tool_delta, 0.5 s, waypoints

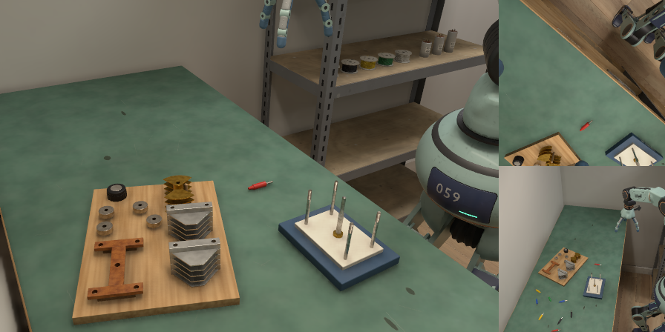R 96 251 966, 0 100 0, 67 0 -74, 142, tips 0 -82 147, 71 41 147, -71 41 147. Base. Camera 497, 2 52 86, 100 -3 0

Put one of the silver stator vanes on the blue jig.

R500499500 B526422500
